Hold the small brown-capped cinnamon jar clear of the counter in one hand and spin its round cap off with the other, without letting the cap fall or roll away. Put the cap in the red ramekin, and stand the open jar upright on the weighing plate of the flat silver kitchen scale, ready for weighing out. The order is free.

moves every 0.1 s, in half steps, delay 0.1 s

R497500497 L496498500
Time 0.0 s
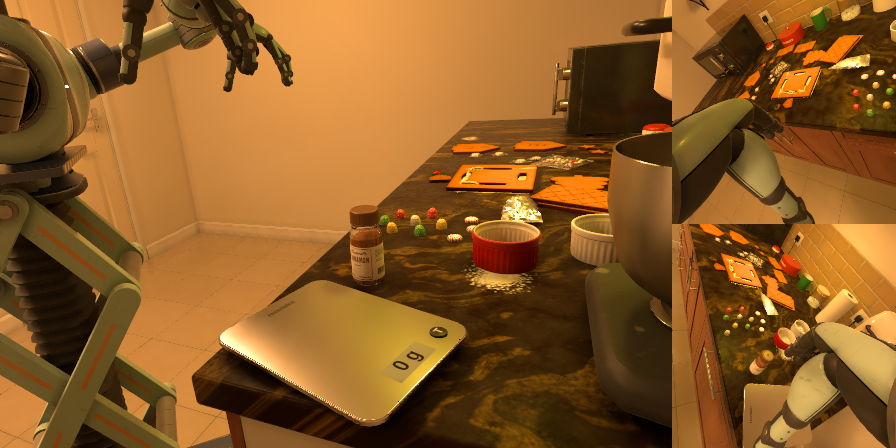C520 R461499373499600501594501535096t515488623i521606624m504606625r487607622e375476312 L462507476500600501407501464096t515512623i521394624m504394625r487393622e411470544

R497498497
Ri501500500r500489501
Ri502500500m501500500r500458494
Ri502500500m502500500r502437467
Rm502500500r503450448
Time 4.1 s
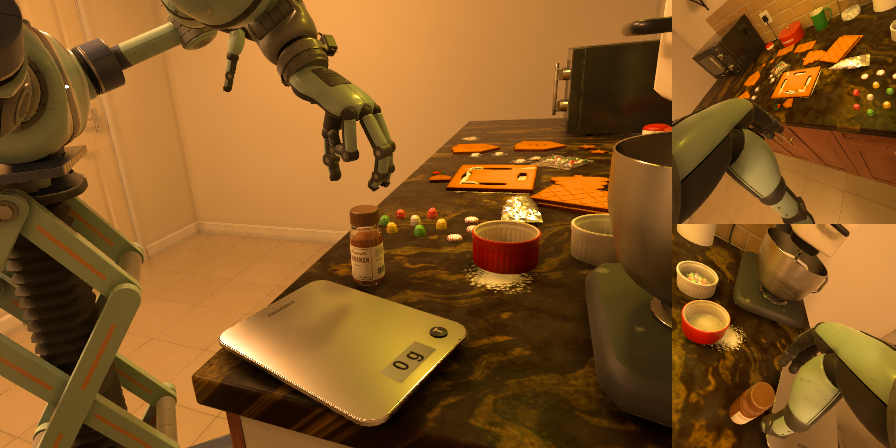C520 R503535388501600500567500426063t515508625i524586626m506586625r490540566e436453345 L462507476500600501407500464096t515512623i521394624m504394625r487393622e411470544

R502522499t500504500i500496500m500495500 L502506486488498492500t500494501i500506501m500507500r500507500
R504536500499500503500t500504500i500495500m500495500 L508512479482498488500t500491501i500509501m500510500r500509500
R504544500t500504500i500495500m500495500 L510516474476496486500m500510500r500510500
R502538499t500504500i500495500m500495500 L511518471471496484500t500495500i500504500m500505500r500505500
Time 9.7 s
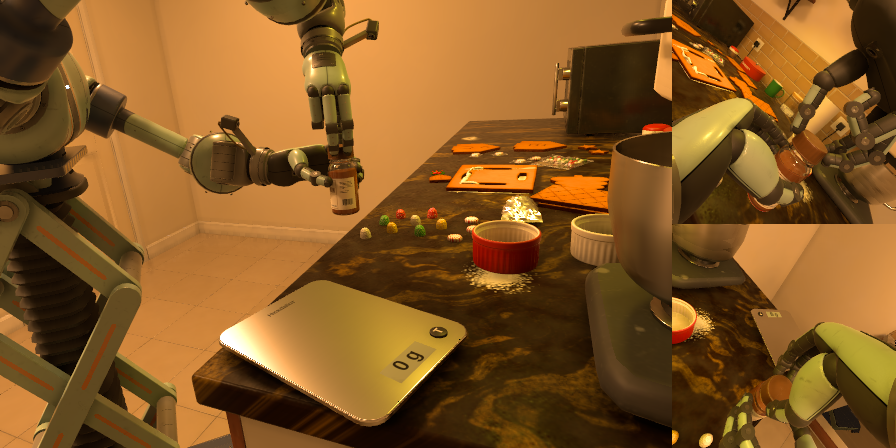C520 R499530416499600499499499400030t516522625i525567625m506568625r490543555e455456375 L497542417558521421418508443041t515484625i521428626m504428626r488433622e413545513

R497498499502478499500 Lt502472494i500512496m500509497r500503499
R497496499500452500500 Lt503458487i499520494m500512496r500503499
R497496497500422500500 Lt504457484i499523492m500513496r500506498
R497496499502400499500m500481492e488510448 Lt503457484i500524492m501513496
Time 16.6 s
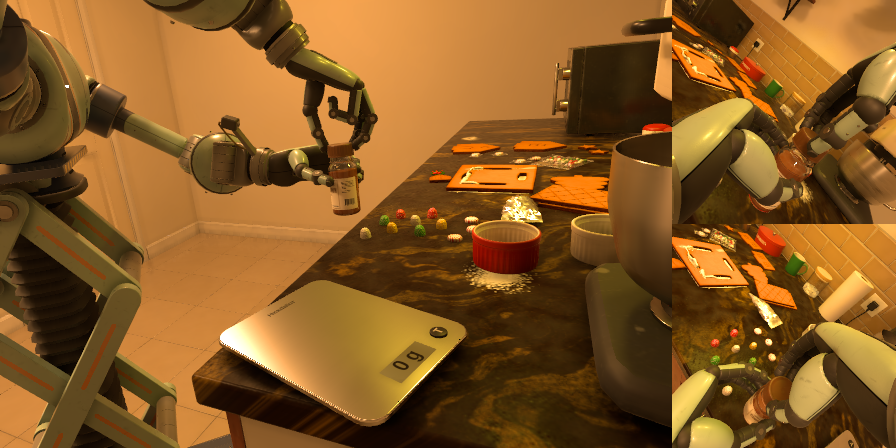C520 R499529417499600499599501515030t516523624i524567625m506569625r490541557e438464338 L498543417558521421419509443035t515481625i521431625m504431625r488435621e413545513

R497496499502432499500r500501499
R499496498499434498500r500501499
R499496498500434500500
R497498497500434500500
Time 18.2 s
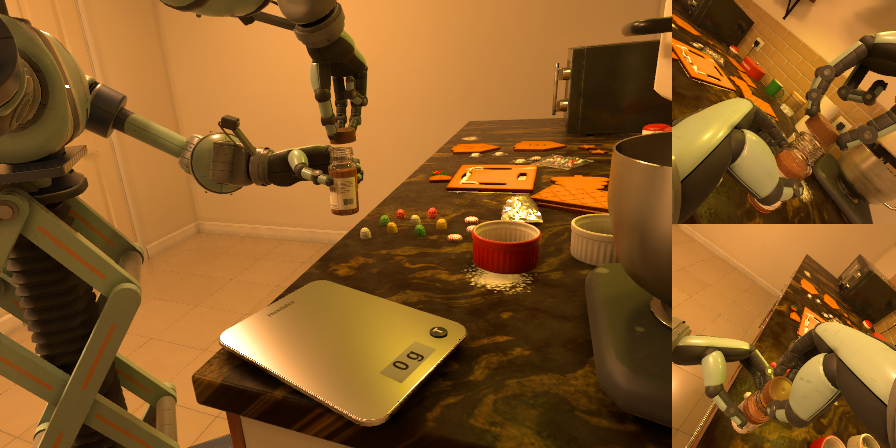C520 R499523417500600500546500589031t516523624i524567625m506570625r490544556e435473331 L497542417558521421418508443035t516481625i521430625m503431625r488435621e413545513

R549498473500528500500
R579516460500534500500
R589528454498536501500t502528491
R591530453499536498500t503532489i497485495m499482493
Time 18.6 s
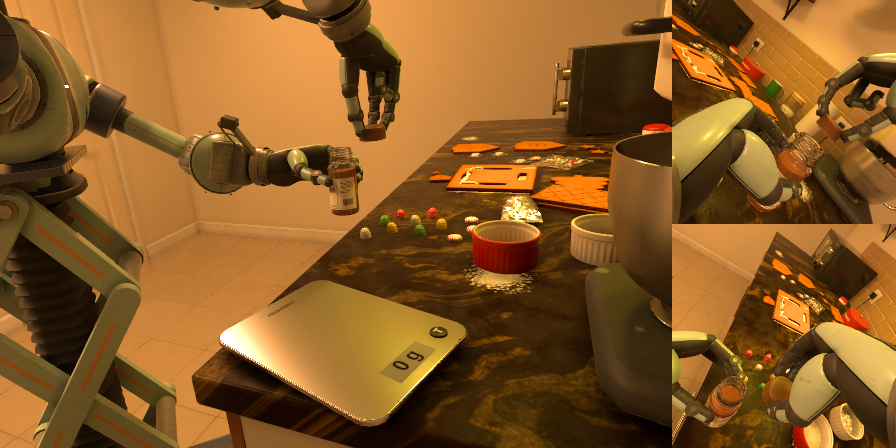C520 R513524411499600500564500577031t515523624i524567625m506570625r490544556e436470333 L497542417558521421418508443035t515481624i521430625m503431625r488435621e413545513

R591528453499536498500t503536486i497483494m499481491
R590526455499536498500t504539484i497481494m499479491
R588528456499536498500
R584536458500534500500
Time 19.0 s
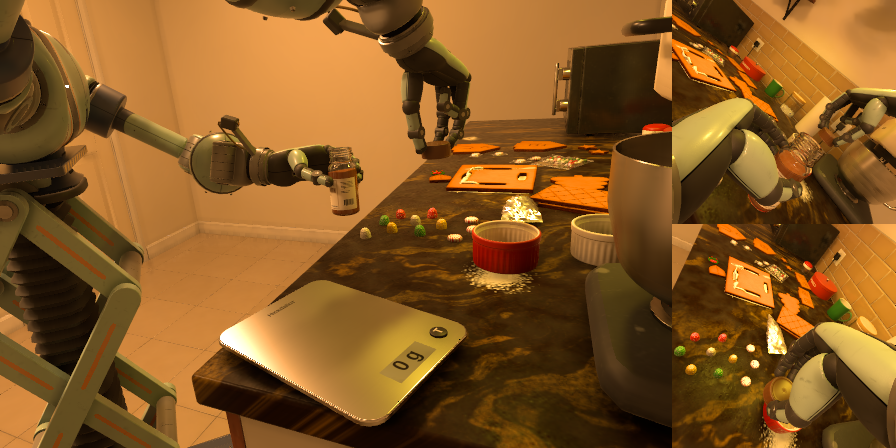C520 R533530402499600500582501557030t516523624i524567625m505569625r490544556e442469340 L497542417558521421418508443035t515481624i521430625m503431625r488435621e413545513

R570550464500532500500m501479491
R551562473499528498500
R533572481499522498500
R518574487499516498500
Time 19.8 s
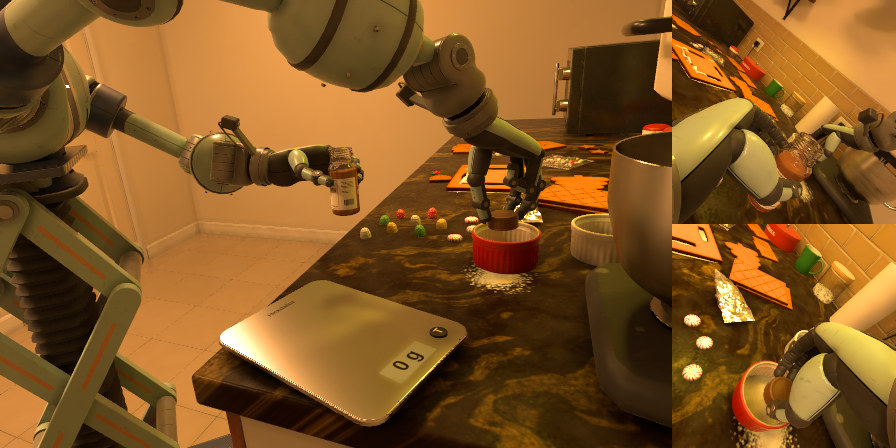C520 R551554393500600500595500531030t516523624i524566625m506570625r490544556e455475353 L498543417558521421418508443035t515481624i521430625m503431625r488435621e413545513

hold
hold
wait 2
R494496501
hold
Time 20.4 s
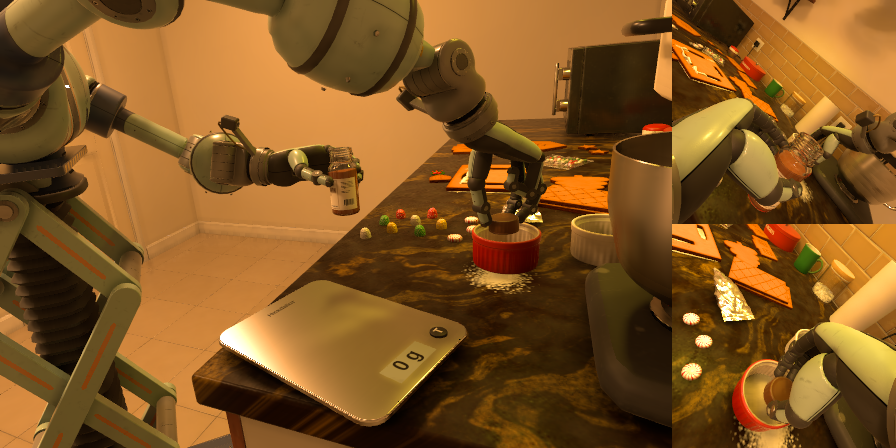C520 R551555393500600500595500531030t516523624i524567625m505570625r490544556e455476353 L497543417558521421418508443035t515481624i521430625m503431625r488435621e413545513

hold
hold
R494498501
R496502500
R496506500
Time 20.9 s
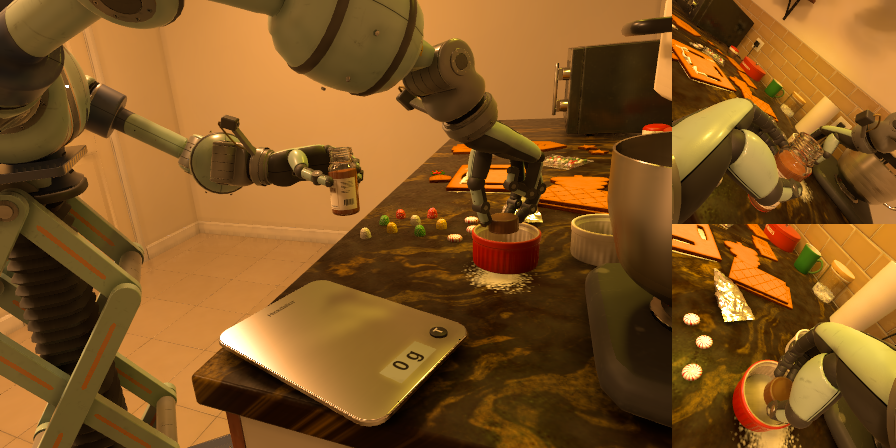C520 R551555394500600500595500531030t516523624i524567625m505570625r490544556e455475354 L497542417558521421418508443035t515481624i521430625m503431625r488435621e413545513

R498508501
R498508501
R496508500498502501500
R493508499
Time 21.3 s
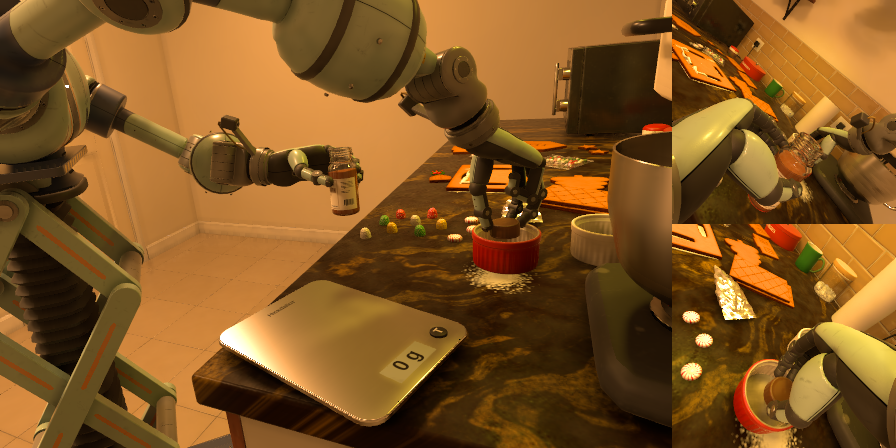C520 R552557394500600500595500531030t516523624i524567625m505570625r490544556e456477355 L497543417558521421418508443035t515481624i521430625m503431625r488435621e413545513

R493510499
R496508500e519520529
R496504500e519518529
Re518518525
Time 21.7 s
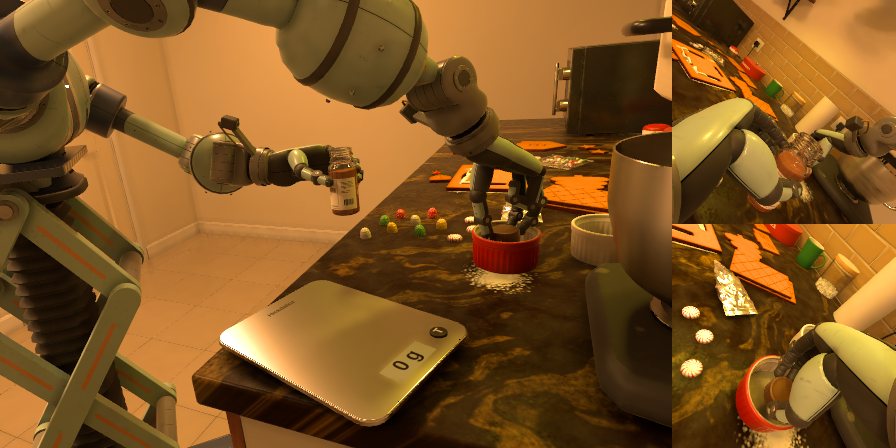C520 R552559394499600500595501530030t516523624i524567625m505570625r490544556e457477356 L497542417558521421418508443035t515481624i521430625m503431625r488435621e413545513

hold
hold
Rt500520495i498491498m500488496
R493494499t500506499i500497499m500496499
Rt501500500i500501500m500501500
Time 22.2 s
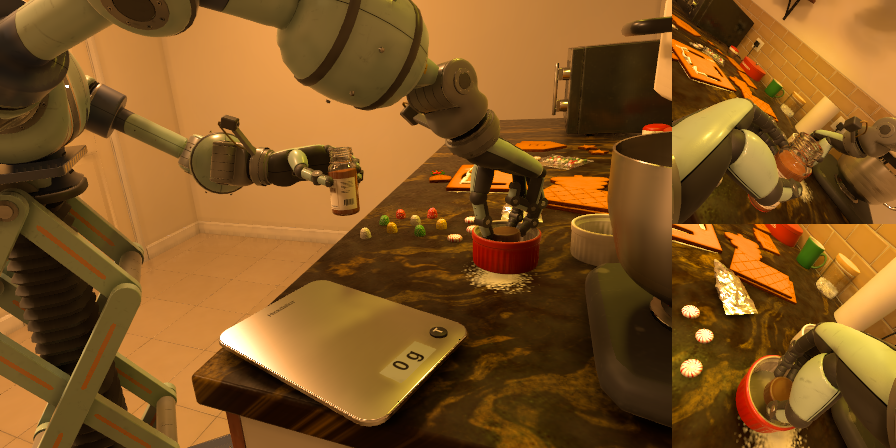C520 R552560394499600500595501530031t515523624i524567625m505570625r490544556e457477356 L497542417558521421418508443035t515481624i521430625m503431625r488435621e413545513

R493492499t501500500
R493482499i500501500m500501500
R493468499t500500499i500501500m500501500 Lm501516493
R492450501t500497500i500503500m500503500
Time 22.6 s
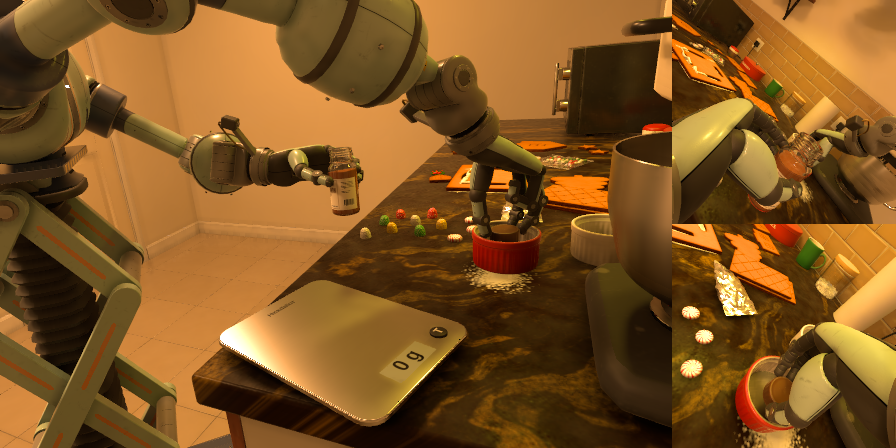C520 R552558394499600499595501530035t516521624i524568625m505572625r490544556e456476356 L497543417558521421418508443035t515481624i521430625m503431625r488435621e413545513

R485436505t499496500i499507500m500505500r500498503
R464430512499502498500t499497500m501504500r500499505
R443430519499506498500t499499500i500503500m501501500r500499505e483444510
R430434525500508500500t500501500r500499506
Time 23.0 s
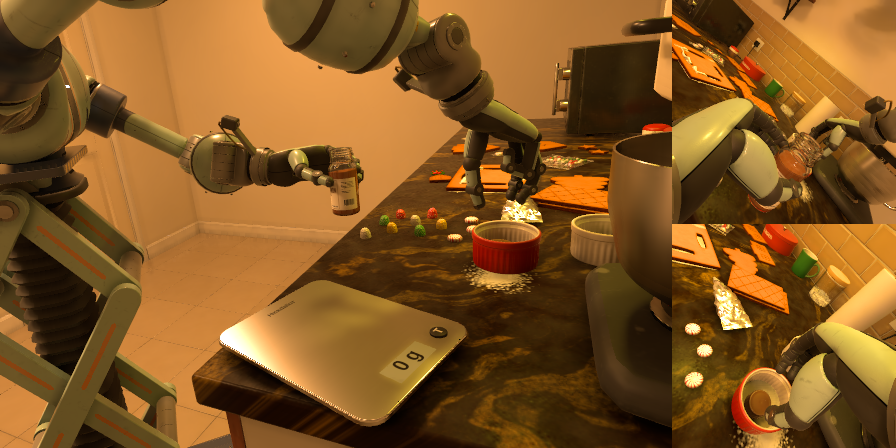C520 R549547395500600500596500530043t515518624i524575625m506576625r490542558e453470353 L498543417558521421418508443035t515481624i521430625m504431625r488435621e413545513

R424436530500506500500
R420438532500506500500r500499504
R420440532500508500500r500499502e475458507
R418444532498508501500e479472503
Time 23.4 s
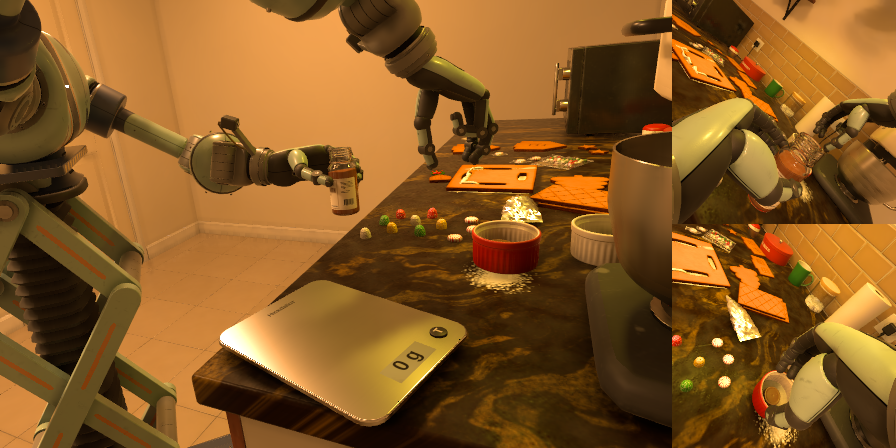C520 R534533402501600500597499525042t515518624i524575625m506576625r490541565e442454351 L497542417558521421418508443035t515481624i521430625m504431625r488435621e413545513

R418450532499506503500
R416464533501506502500e486482504
R414478534500506500500e492490501
R414492534500504500500e499490507
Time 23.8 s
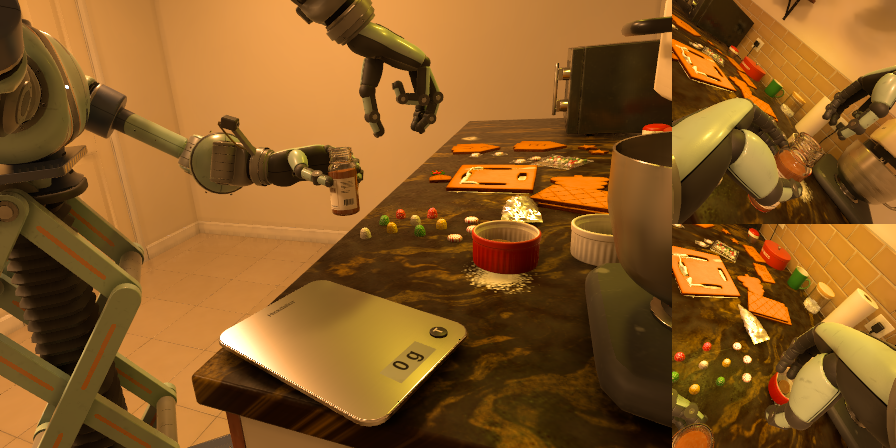C520 R517523409501600500598499519042t515518624i524575625m506576625r490540566e433447347 L497542417558521421418508443035t515481624i521430625m504431625r488435621e413545513

R418502532501504502500
R431506527
R449506518498502501500
R473502508
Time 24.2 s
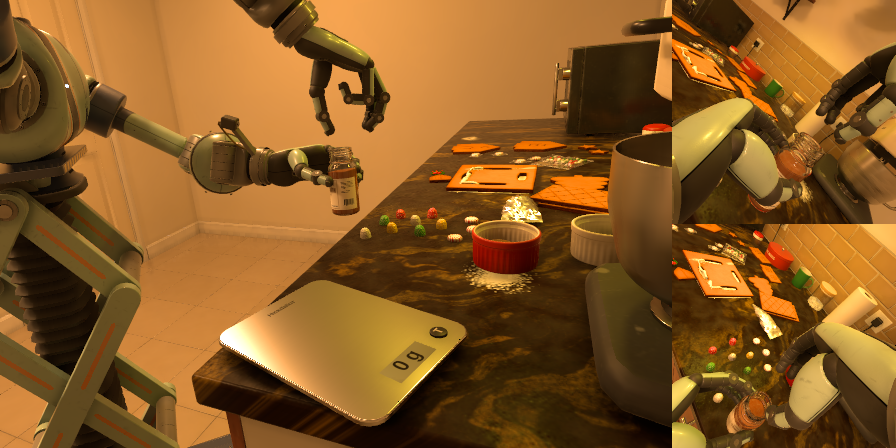C520 R501523416501600500599499516042t515518624i524575625m506576625r490540566e429444346 L497542417558521421418508443035t515481624i521430625m504431625r488435621e413545513

R490500502
hold
hold
hold
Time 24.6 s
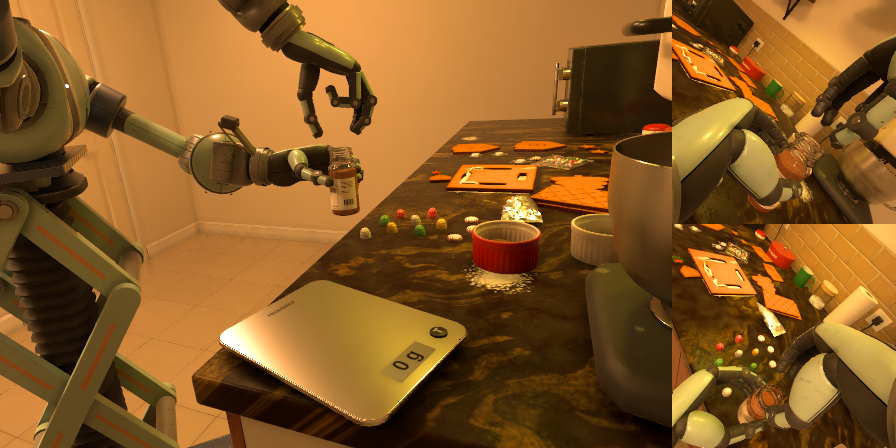C520 R498523417501600500599499516042t515518624i524575625m506576625r490540566e428443347 L497543417558521421418508443035t515481624i521430625m504431625r488435621e413545513

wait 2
R496500495
hold
R495498498
hold
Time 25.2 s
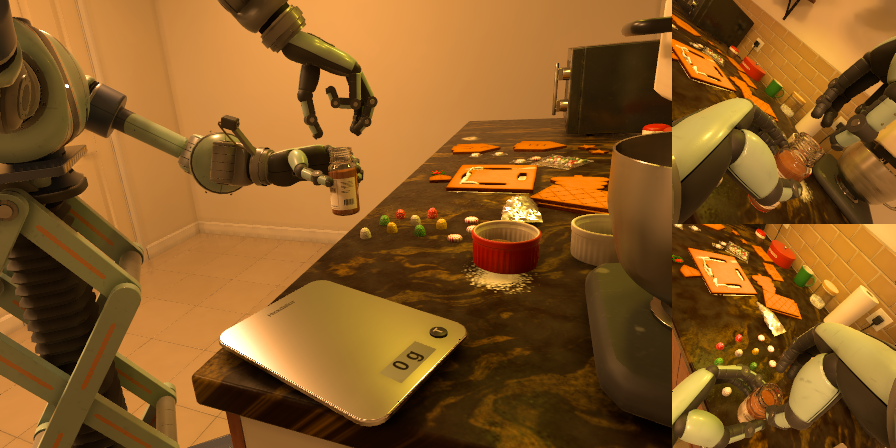C520 R498524417500600500599500516042t515518624i524575625m506576625r490540566e428443346 L497543417558521421418508443035t515481624i521430625m504431625r488435621e413545513

hold
R499506498497504499500t500496500i500504500m500503500
R502514499497506497500t500493500i500507500m500507500e536510528
R502522499495506498500t500492500i500508500m500507500e544520524
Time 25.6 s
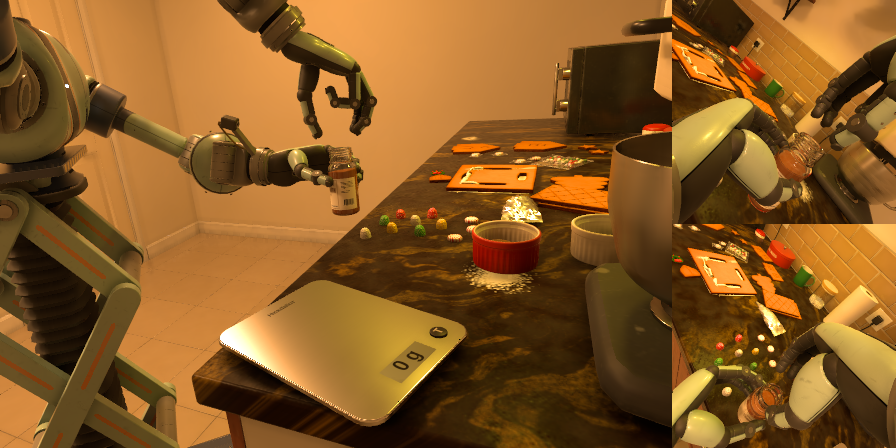C520 R498524417501600499599499515044t515518624i524576625m506576625r490540566e429443347 L497542417558521421418508443035t515481624i521430625m504431625r488435621e413545513

R501528497495506498500e543518527
R499524498e537510529
R495520498497502499500
R495510498
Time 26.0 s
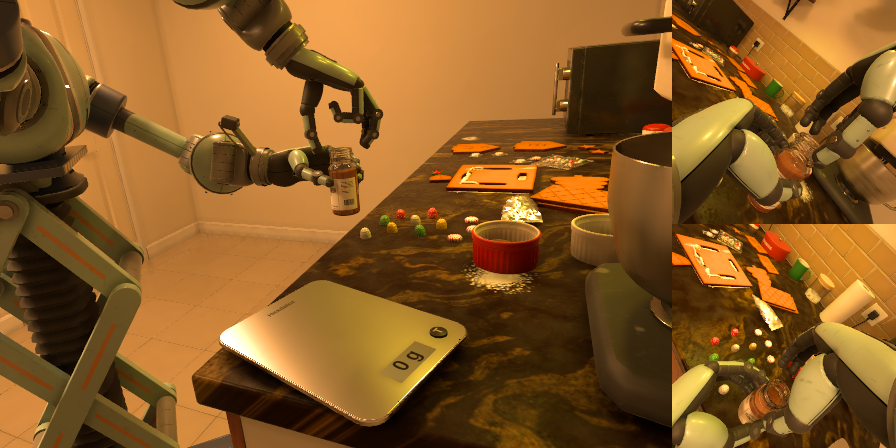C520 R499530417502600496599498511058t515510624i524583625m506583625r490540566e433446349 L498543417558521421418508443035t515481624i521430625m504431625r488435621e413545513

hold
hold
hold
R498500496t500505500i500496500m500496500
R500504496t500507500i500495500m500495500
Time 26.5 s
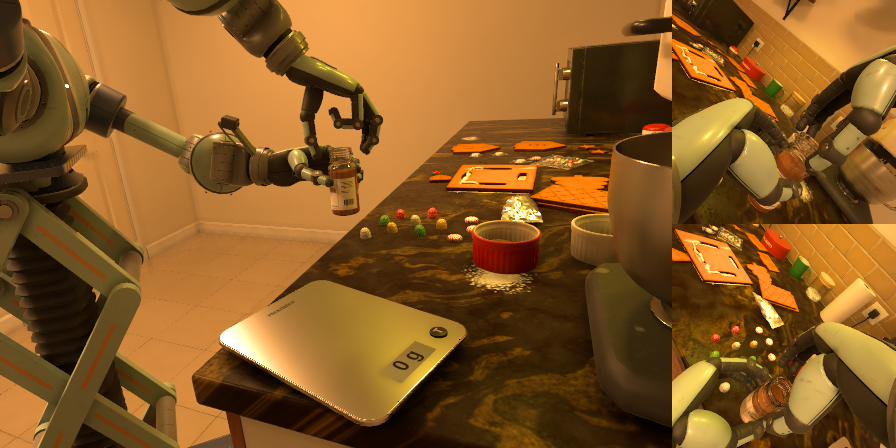C520 R499531417502600495599498511059t515510624i524584625m506583625r490540566e434446349 L497543417558521421418508443035t515481624i521430625m504431625r488435621e413545513

Ri500495500m500495500
Rt500505500i500495500m500495500
Rt500504500i500495500m500495500
Ri500495500m500495500
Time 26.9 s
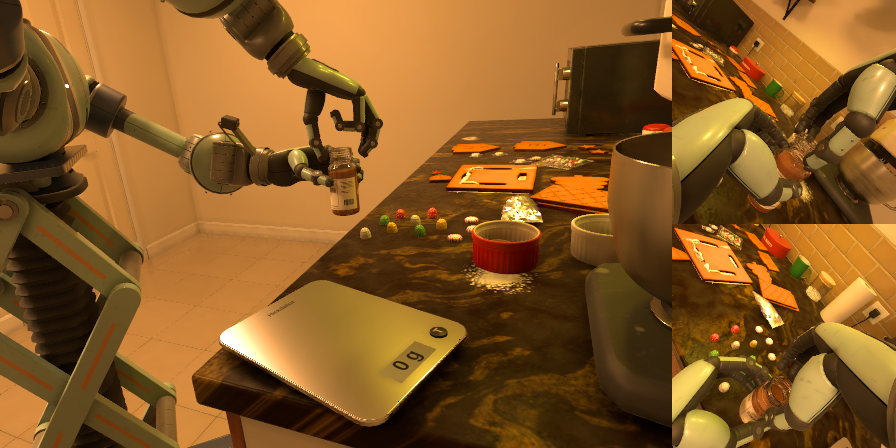C520 R500532417502600495599498511046t515517624i524578625m506577625r490540566e435447349 L497543417558521421418508443035t515481624i521430625m504431625r488435621e413545513

Rt500503500i500495500m500495500
Rt500503500i500495500m500495500
Rt500504500i500495500m500495500
R497498497t500504500i500495500m500495500
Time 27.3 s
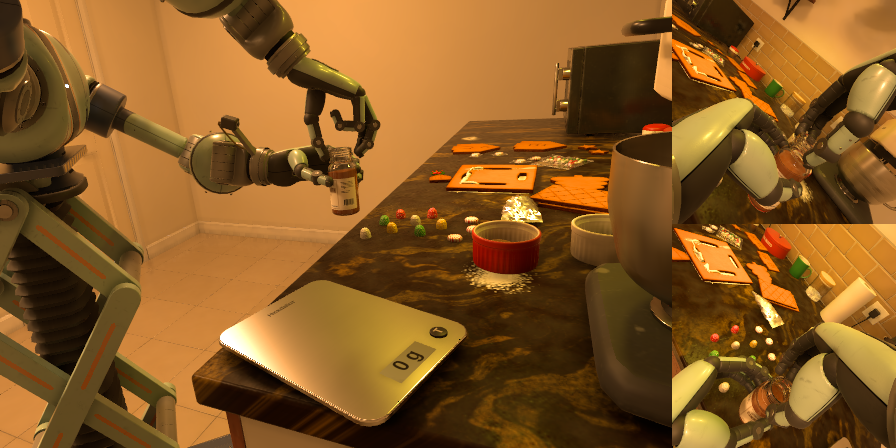C520 R500532417502600495599498511036t515520624i524571625m506571625r490540566e434447349 L497542417558521421418508443035t515481624i521430625m504431625r488435621e413545513

Rt500499500i500495500m500495500
Ri500495500m500495500
Ri500495500m500499500
Ri499495500
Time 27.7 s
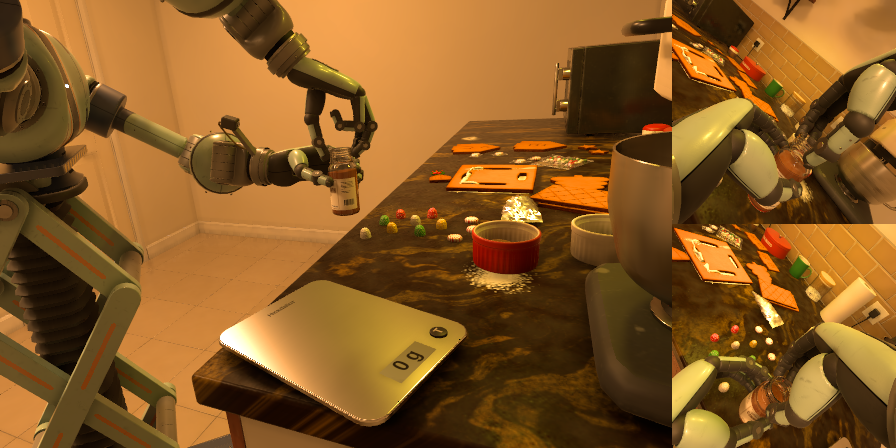C520 R500532417502600495599498511030t515520624i524565625m506565626r490540566e434447349 L497543417558521421418508443035t515481624i521430625m504431625r488435621e413545513

Rt500502500i499499500m500498500 Lt502457483i499523493
Rt501517497i499493498m500492497r500500499
Rt502527493i498489496m499487495r500500497
Rt502527492i498487495m499487494
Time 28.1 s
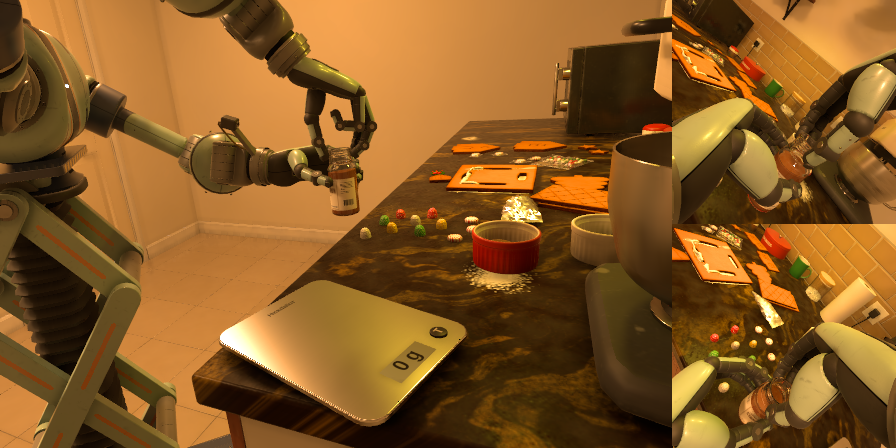C520 R500532417502600495599498511028t515521624i524563626m506564626r490540566e434447349 L497542417558521421418508443035t514481624i520431625m504431625r487435621e413545513

Rt502529490i498485494m499486493r500500497 Lt501467490i500517495m501512495r500504499
Rt502529491r500500497 Lt500488498i500506499m500504499r500502500
Lt500501500i500499500m500499500r500499500
Rt502531490m500486494r500500497
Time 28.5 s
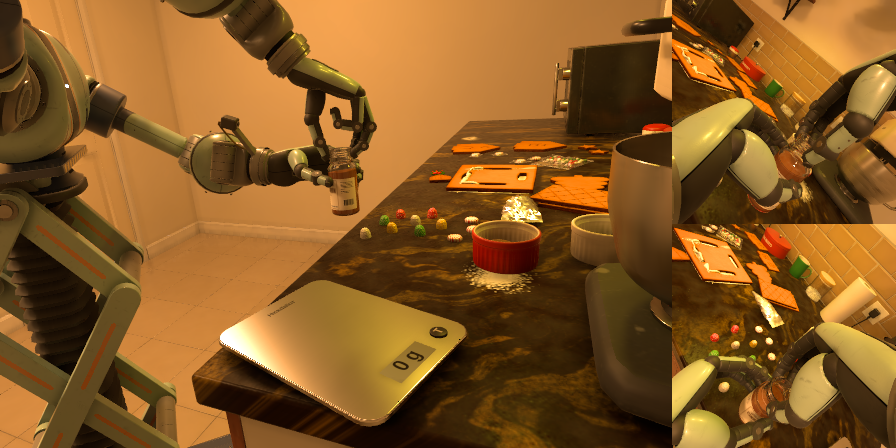C520 R500532417502600495599498511025t516523624i525562625m505563625r490540562e434447349 L497542417558521421419508443036t514482625i520430625m504431625r487435621e413545513

Rt502535487i496484494m500484493 Li500499500m500499500r500499500
Rt502534488m500485493r500501497 Lt500500499i500499500m500499500r500499500
Rt502529491i497486495m500487494 Lt500502500i500497500m500497500r500497500
Rm499486494r500501498 Lt500505500i500493500m500493500r500491500
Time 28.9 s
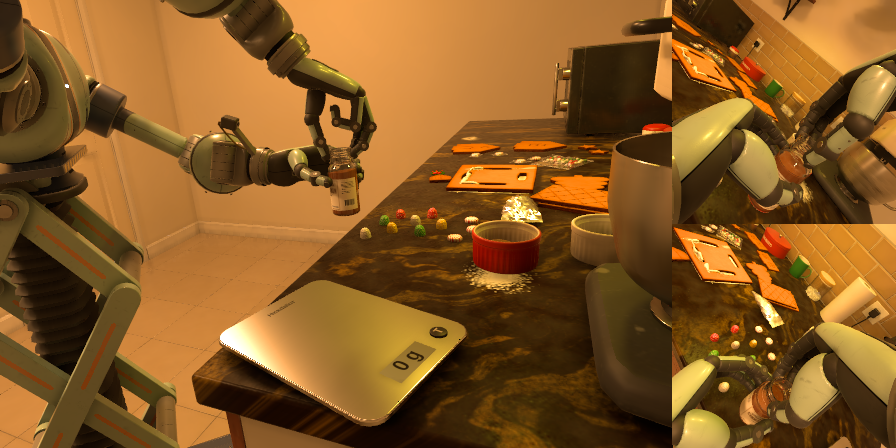C520 R500532417502600495599498511025t515523624i524562625m506563625r490541558e434447349 L497542417558521421419508443040t514484624i520428626m504429625r487433621e413545513

Rr500501499 Li500491500m500491500r500488500
Lt500505500i501490500m500490500r500487500
Lt501506500i501490500m500489500r500487500
Rt504529491r500501499 Lt501508500i501490500m500489500r500488500
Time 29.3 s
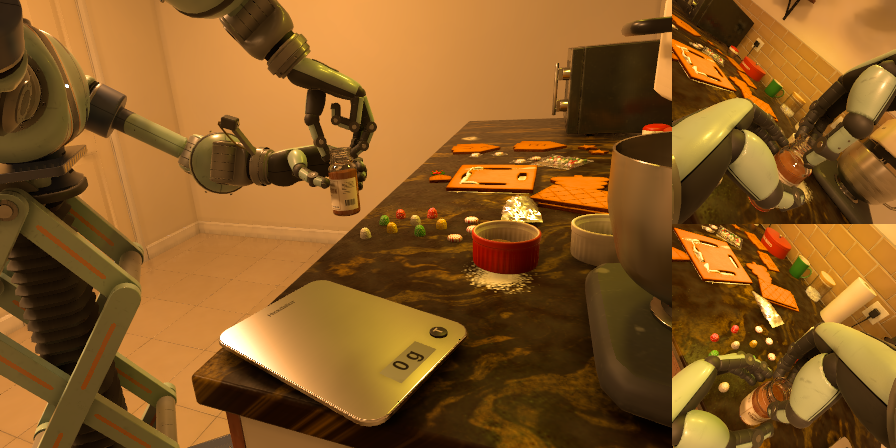C520 R500532417502600495599498511025t514523624i524562625m505563625r490542556e434447349 L497542417558521421418508443055t514489624i520419626m504419625r487421622e413545513

Lt500508500i500492500r500491500
Lt500505500i500496500
hold
hold
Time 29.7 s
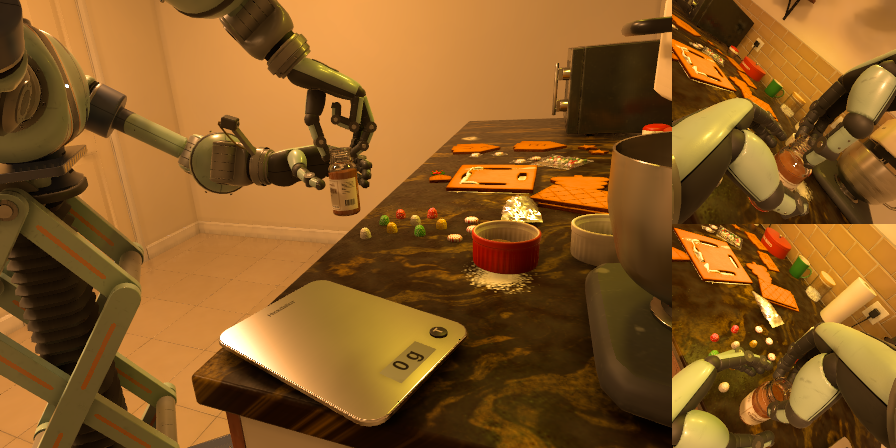C520 R500532417502600495599498511025t515523624i524562625m505563625r490543555e434447349 L497542417558521421418508443075t515498624i521408626m503409625r487408622e413545513

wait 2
L496498500
L491496509
R496498495 L483492521
R500498485500502500500 L472488535
R503496468502504499500 L462482548e490496557
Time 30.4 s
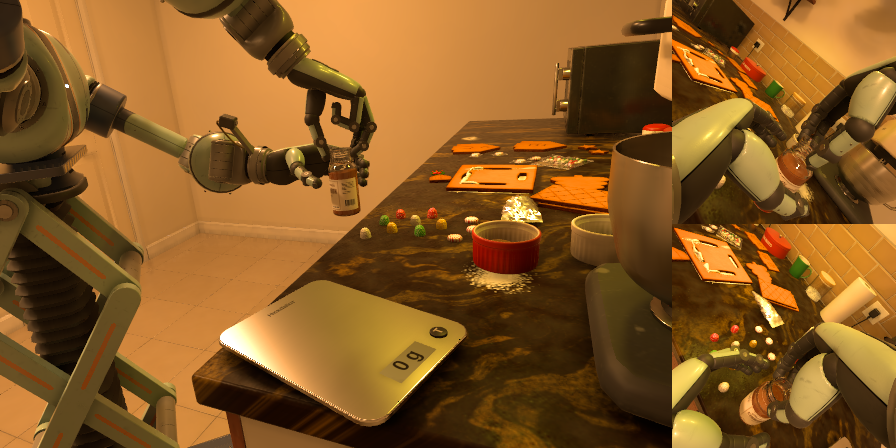C520 R500532416502600495599498511025t515523624i524562625m505563625r490543555e434447349 L496542419558521421418508443075t515499624i521408626m503409625r487408622e412546515

R502496442502508499500 L455466555e491488568
R499498419503512501500 L452454559e488482571
R490498408503514501500 L458456547e489482560
R480498402502514499500t503531489i497485494 L470464535
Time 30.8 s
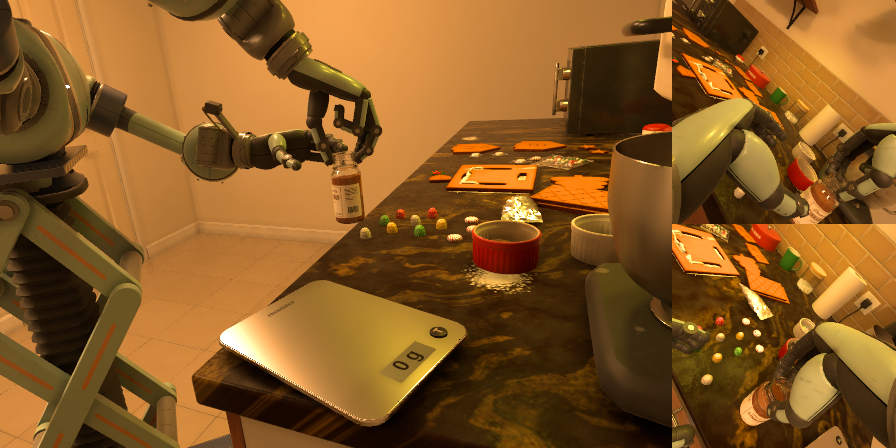C520 R501532406501600496600499505025t515523624i524562625m505563625r490543555e430451340 L487536431558521421419508443075t515499624i521408626m503409625r487408622e409545528

R476500397500514500500t504535487i497483493m500484493 L484482518
R475498395500516500500t504538484i497481492m500482491e453532453 L494492505
R476498397501516502500t505540484i497480492m500481491e450512467
R476498397501514502500e452500480
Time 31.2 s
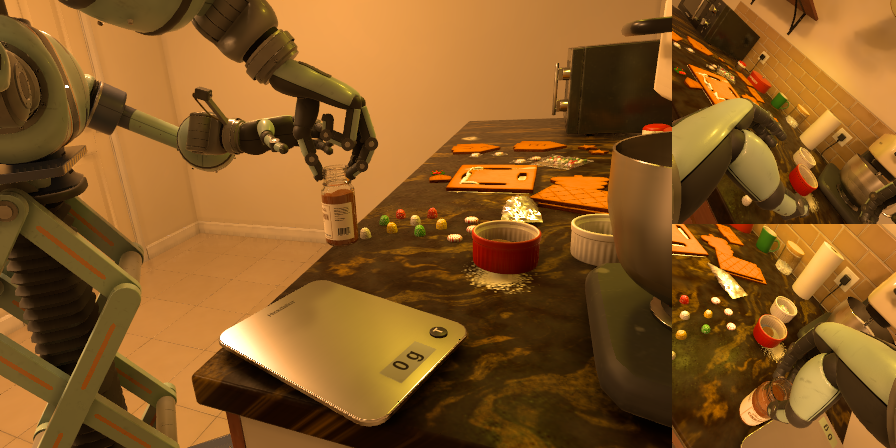C520 R497533385501600499600499495025t515523624i524562625m505563625r490543555e417462324 L484531436558521421419508443075t515499624i521408626m503409625r487408622e408543533

R476502401500514500500e458490488
R476508408500514500500
R481520423498510501500
R487528436498506501500
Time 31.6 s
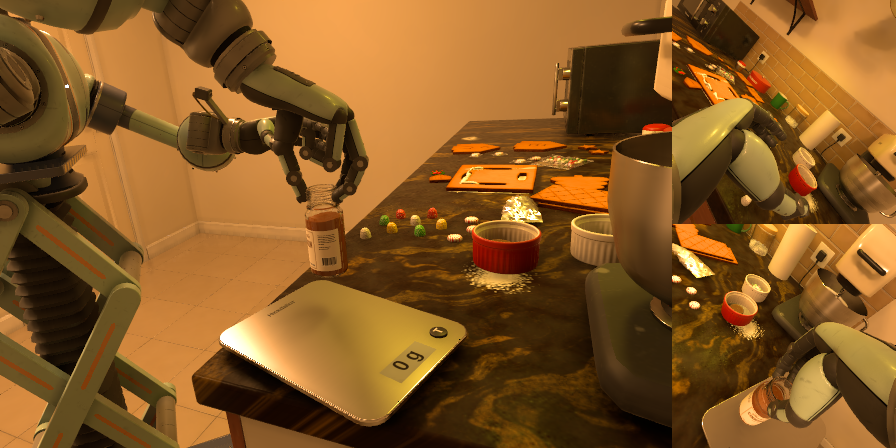C520 R493534365501600501599500485024t515523624i525562625m505563625r490543555e401459320 L484531436558520421419508443075t515499624i521408626m503409625r487408622e408543533

R491526456500504500500
R494520472t504533488i496483493m500485493
R494510487t503528491i497486495m500487495
hold
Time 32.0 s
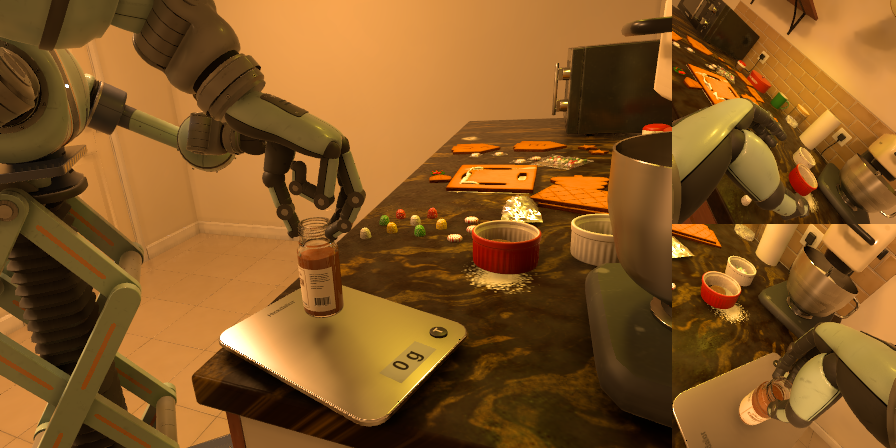C520 R492540355500600501598500481025t515523624i524562625m505563625r490543555e397458320 L484531436558521421419508443075t515499624i521408626m503409625r487408622e408543533

hold
hold
hold
hold
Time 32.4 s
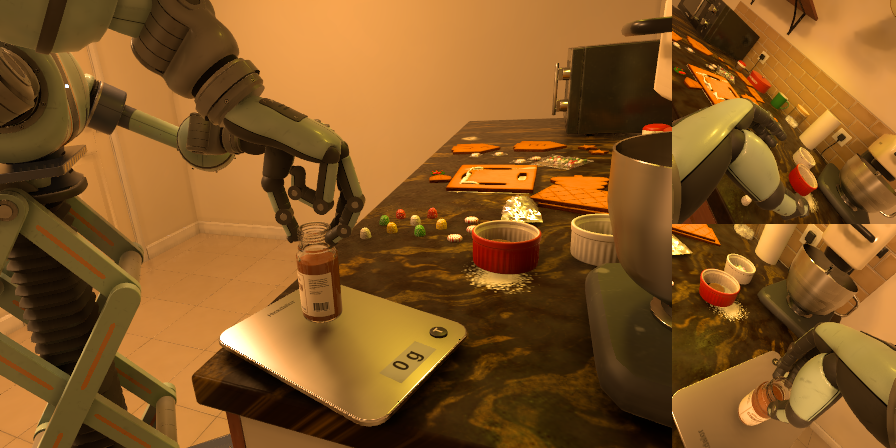C520 R491540354500600500598500481025t515523624i524562625m505563626r490543555e397458320 L484531436558521421419508443075t515499624i521408626m503409625r487408622e408543533

R497500499
R497504499
R497506497
R497506497
R496506500500500500500
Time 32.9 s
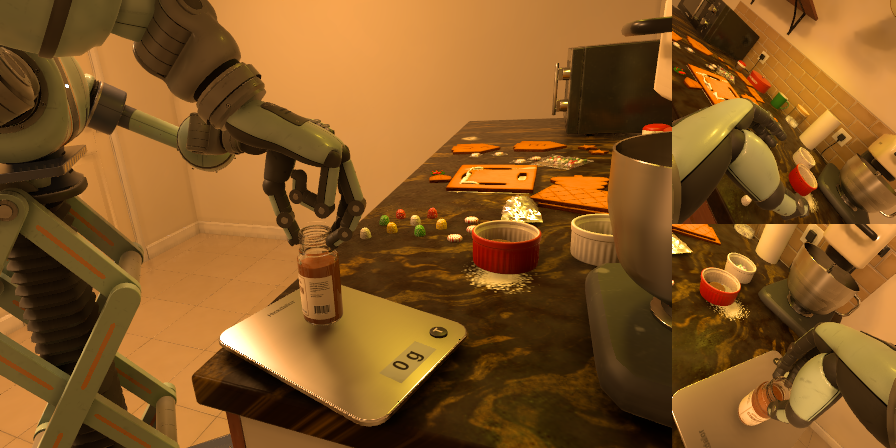C520 R491542354500600500598500481025t515523624i524562625m505563626r490543555e398459319 L484531436558521421419508443075t515499624i521408626m503409625r487408622e408543533

R496504500
R497504497
R497504497
R497504499
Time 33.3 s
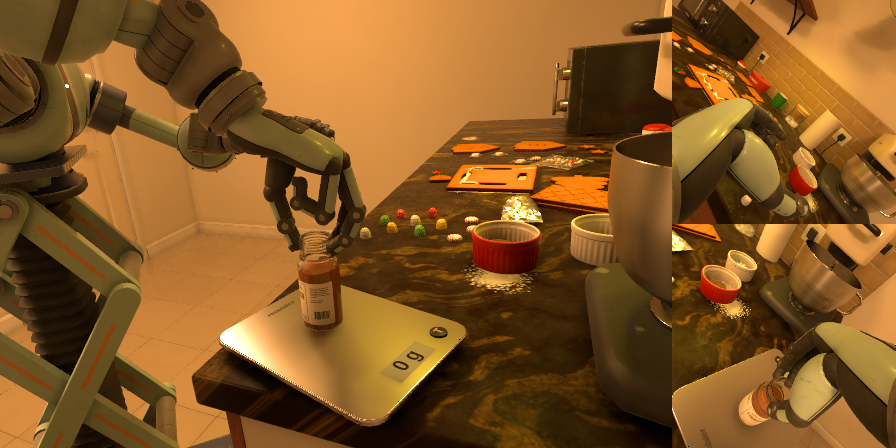C520 R491543354500600501598500481025t515523624i524562625m505563626r490543555e399459319 L484531436558521421419508443075t515499624i521408626m503409625r487408622e408543533

R496504500
R495506498
R495500498t504532488i497483493m500484492 L497498499
R497498497t504534488i496482493m500483492
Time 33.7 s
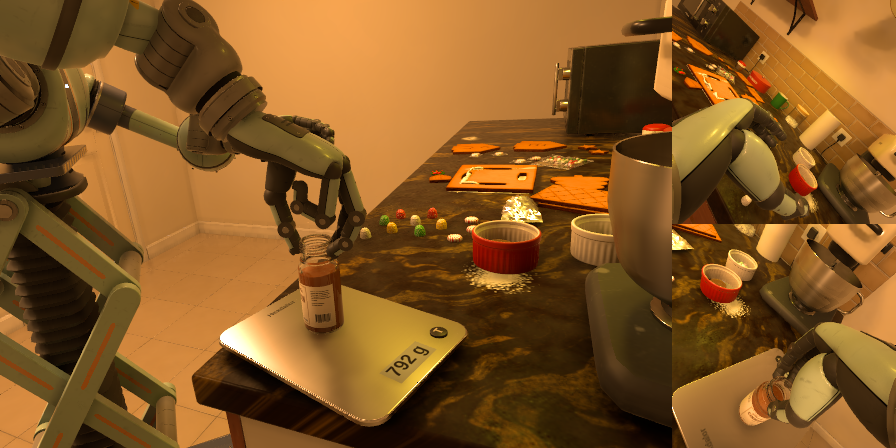C520 R491544354500600500598500481025t515523624i524562625m505563626r490543555e399460319 L484531436558521421419508443075t515499624i521408626m503409625r487408622e408543533

hold
hold
Rt505534487
hold
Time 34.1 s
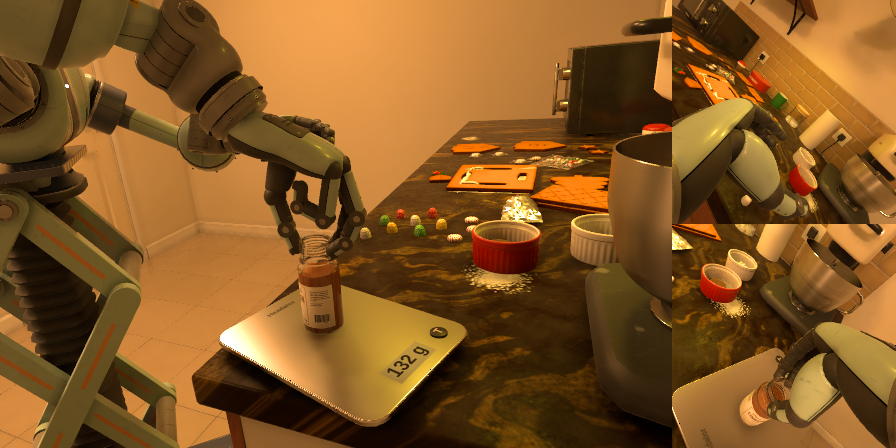C520 R491544354500600501598500481025t515523624i523562625m505563625r490543555e399460319 L484531436558521421419508443075t515499624i521408626m503409625r487408622e408543533

Rt503529491i499485495m500486494
Rt500513497i500493498m500494498
Rt499500500i499500500m500501500
Rt499499500i499501500
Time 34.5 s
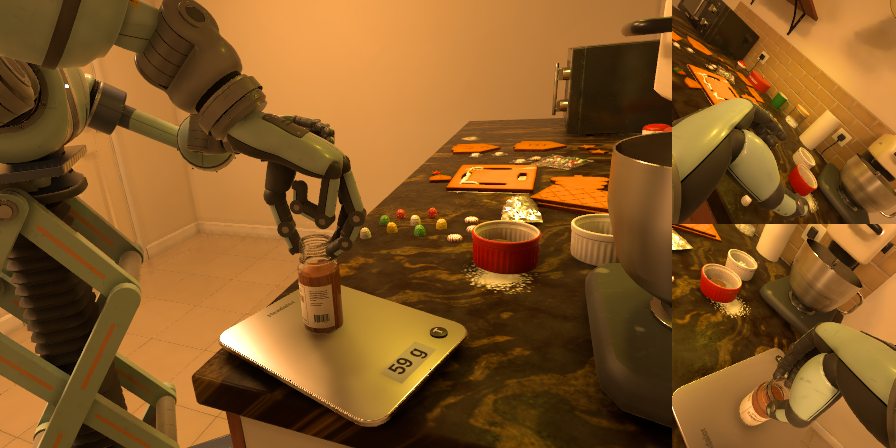C520 R491544354500600501598500481025t516523624i524563625m505563625r490543555e399460319 L484531436558521421419508443075t515499624i521408626m503409625r487408622e408543533

Ri499501500m500501500
Rt500500499i500501500m500501500
Rt500499500i499502500m500502500
Rt500496500i500507500m500508500r500499502
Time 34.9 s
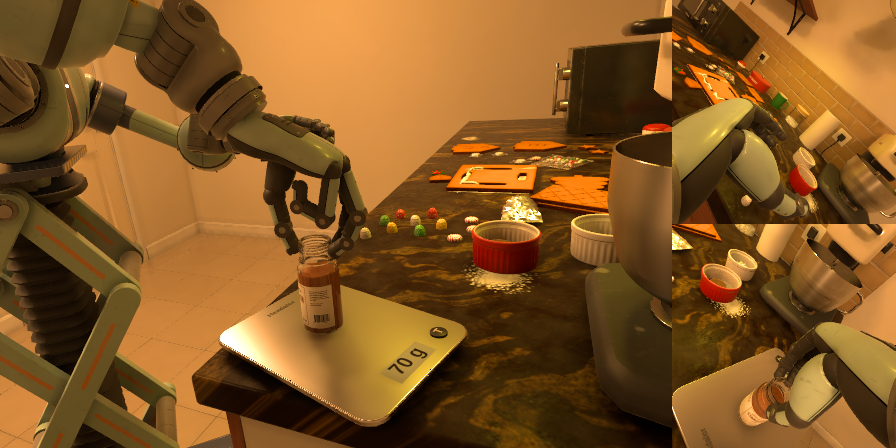C520 R491544354500600501598500481030t515520624i523564626m505565626r490543555e399460319 L484531436558521421419508443075t515499624i521408626m503409625r487408622e408543533

Rt500494500i500510500m500510500r500499505
Rt500493500i501512500m501511500r500499506
Rt500493500i501511500m501511500r500499505
Rt500493500i501510500m501509500r500499505
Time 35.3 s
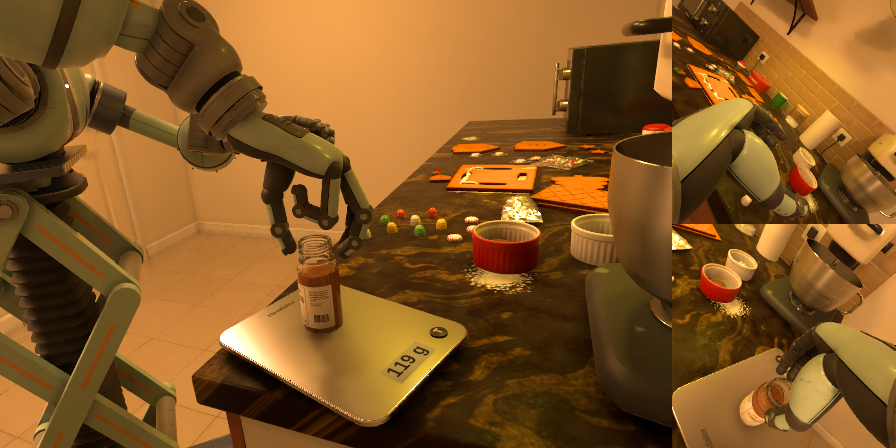C520 R491544354500600501598500481046t515515624i523575626m506575626r490542560e399460319 L484531436558521421419508443075t515499624i521408626m503409625r487408622e408543533

Rt500496500r500499504
Rt500499500
hold
Rr500500501
